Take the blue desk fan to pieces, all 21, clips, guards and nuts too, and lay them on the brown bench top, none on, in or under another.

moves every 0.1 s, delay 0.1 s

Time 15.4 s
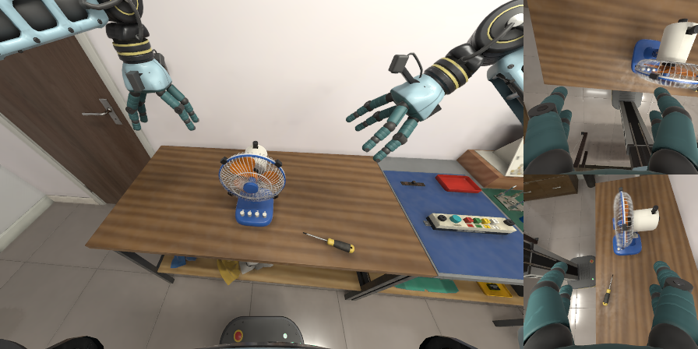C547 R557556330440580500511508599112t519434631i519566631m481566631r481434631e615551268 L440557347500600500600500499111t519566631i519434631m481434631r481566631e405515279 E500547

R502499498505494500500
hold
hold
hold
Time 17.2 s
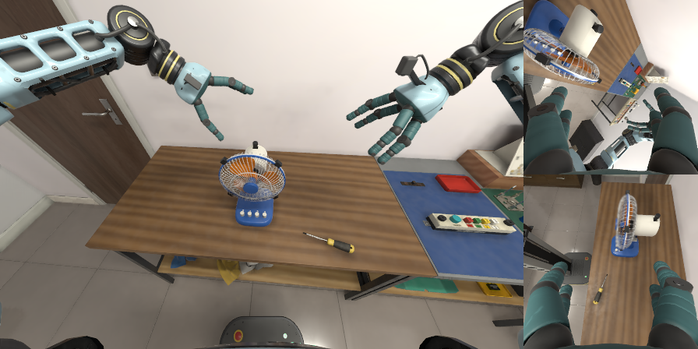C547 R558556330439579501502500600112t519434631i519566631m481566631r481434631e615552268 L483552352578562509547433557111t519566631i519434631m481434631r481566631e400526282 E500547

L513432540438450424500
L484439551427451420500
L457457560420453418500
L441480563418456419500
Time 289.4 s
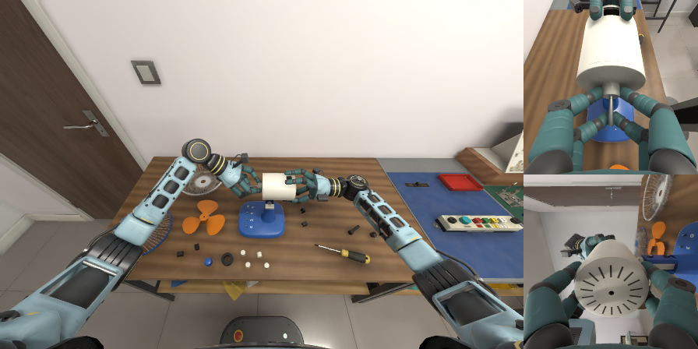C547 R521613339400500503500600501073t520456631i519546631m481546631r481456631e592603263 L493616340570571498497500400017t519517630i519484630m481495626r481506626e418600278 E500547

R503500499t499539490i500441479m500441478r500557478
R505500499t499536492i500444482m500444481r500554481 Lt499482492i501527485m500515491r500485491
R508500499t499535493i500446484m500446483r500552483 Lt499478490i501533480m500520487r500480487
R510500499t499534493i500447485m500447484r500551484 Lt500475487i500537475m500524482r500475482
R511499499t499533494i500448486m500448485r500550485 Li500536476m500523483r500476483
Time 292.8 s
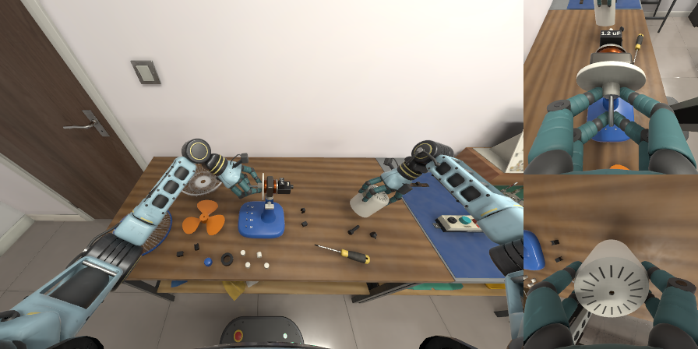C547 R606635342475597501597525498074t520456631i519546631m481546631r481456631e612575265 L493616340570571498497500400017t519517630i519484630m481495626r481506626e417600278 E500547

R522530502500500482500i502449486m502449485r502549485
R510534500i502449486m502449485r502549485 Li501525488
R502529499i502449487m502449486r502549486
R499521499i502449487m502449486r502549486
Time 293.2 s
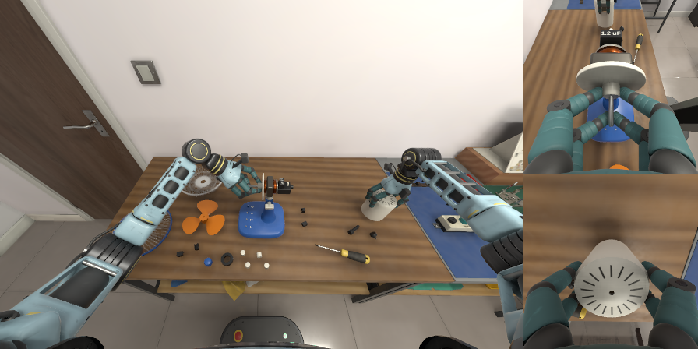C547 R617644343499600500600501498074t520456631i519546631m481546631r481456631e610576268 L493616340570571498497500400017t519517630i519484630m481495626r481506626e417600278 E500547

R498510499i502449486m502449486r502549486
Ri502448486m502449485r502549486
Ri502448486m502448485r502549486 Li501525488
Ri502449486m502449485r502549486 Li501525488
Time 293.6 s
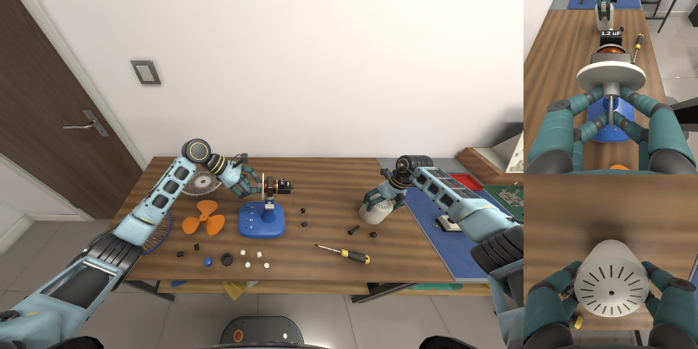C547 R617649343500600500600500498074t520456631i519546631m481546631r481456631e608578268 L493616340570571498497500400017t519517630i519484630m481495626r481506626e417600277 E500547

R499499499i503449486m502449485r503549485 Li501525488
Ri503448486m503449485r503549485 Li501525488
Ri503449486m503449485r503549485 Li501525488
Rt499517499i502472498m502472497r502526497 Lt500492497i501513495m500506497r500493497
R499498499t500501500i500500499m500501500r500500501 L498499499t500499500i500499500m500501500r500501500
R499497499t500498500i500502500m500502500r500498500 Lt500502500i500498500m500498500r500502500
R499496499t500496500i500504500m500504500r500496500 L497498499t500504500i500496500m500496500r500504500
R499489499t500489500i500509500m500509500r500490499 Lt500511500i500490500m500485502r500513502
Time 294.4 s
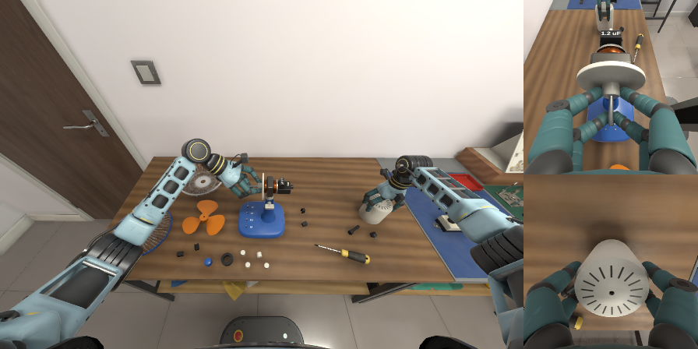C547 R617650343500600500600500498078t520454631i519549631m481549631r481454631e608578268 L493616340570571498497500400021t519519630i519482630m481494627r481508627e417600278 E500547

R499476498t499484500i500514500m500515500r500485499 L497498499t500524500i500477500m500470504r500528503
R495464498500501500500t499489500i500508500m500509500r500489500 L496493498t500520501i500480501m500470504r500528504
R488458498500504502500t499496500i500503500m500503500r500495500 L492484498t500512500m500478502r500521502
R474459497500511505500 L490476499500500501500m500488501r500512501
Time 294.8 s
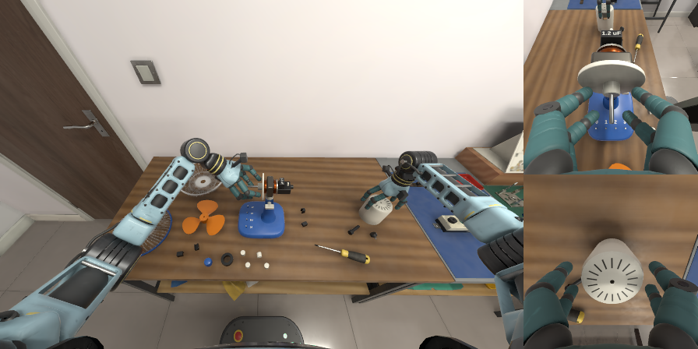C547 R616643343500600500600500498104t519440631i519560631m481561631r481442631e610576267 L492615340570571498497500400058t519539631i519464631m481471630r481530630e417600277 E500547

R456463496499521508500 L490471499500500503500i500497500m500494500
R440466495498528511500t500501500 L496470499500500509500
R432469495497532513500 L505471499501500516500
R429470494495532514500 L514473499501500522500
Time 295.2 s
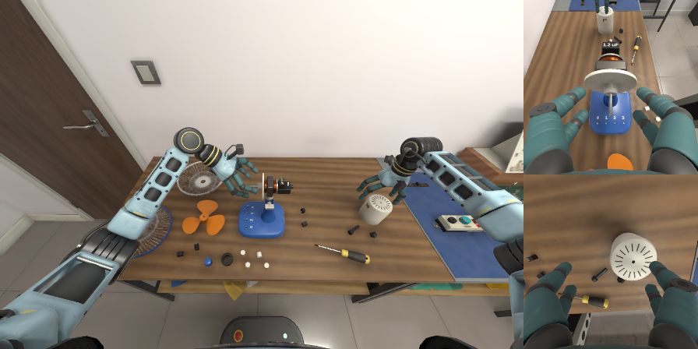C547 R604631343493600501597507479103t519440631i519560631m481559631r481441631e613573265 L489607340568573498497500400067t519542631i519459631m481459631r481541631e416596280 E500547

R429470494494532514500 L520474498501500526500
R429470495493532515500 L518479498501500523500
R429470495492532515500 L511486498501500515500e517475519
R428470495490532515500
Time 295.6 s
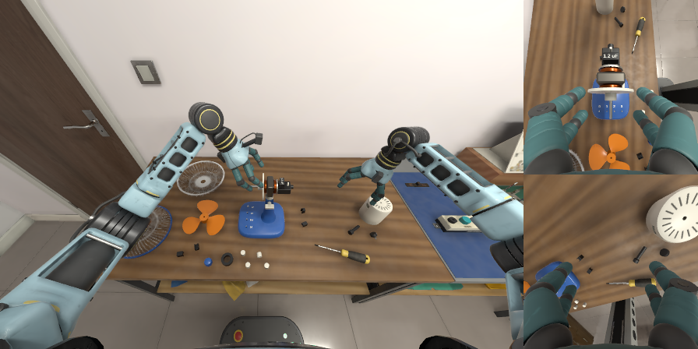C547 R581621341478598501581519445102t519441631i519560631m481559631r481441631e611574266 L495599340546589498497500400067t519542631i519458631m481458631r481541631e423586290 E500547

R427470494489532515500
R426470494488531514500
R427470494487530514500
R428470495486530515500
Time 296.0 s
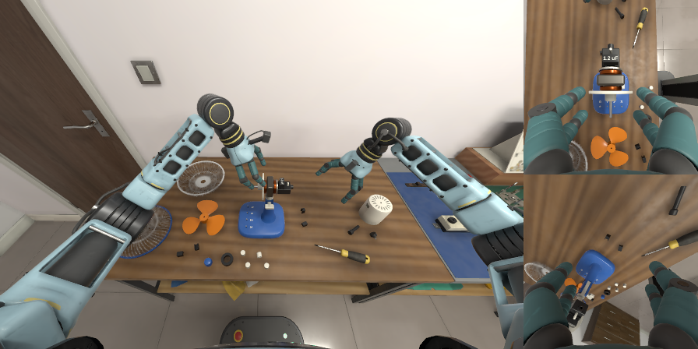C547 R557611340463593502552522417102t519441631i519560631m481559631r481441631e608576271 L496597339541591499497500400067t519542631i519458631m481458631r481541631e425583292 E500547

R429471495485529515500
R429471494483529515500
R429470494482528515500
R441475495485523512500
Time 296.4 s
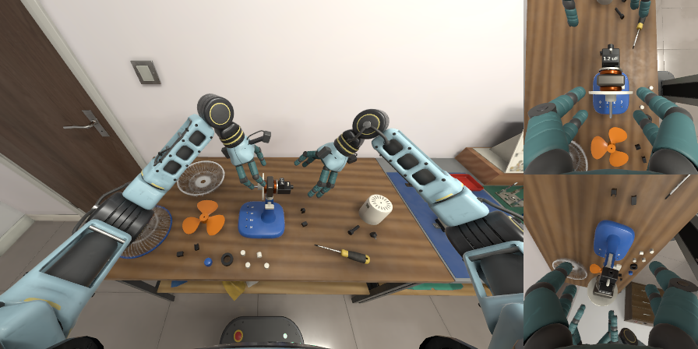C547 R533601339449586502518513402102t519441631i519560631m481559631r481441631e601578277 L496597339541591499497500400067t519542631i519458631m481458631r481541631e425583292 E500547

R463484496491514508500
hold
hold
hold
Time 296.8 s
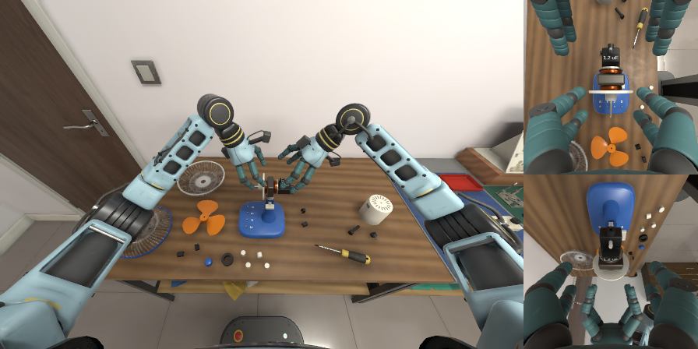C547 R518595338440580502497501400102t519441631i519560631m481559631r481441631e595579281 L496597339541591499497500400067t519542631i519458631m481458631r481541631e425583292 E500547

hold
hold
hold
hold
hold
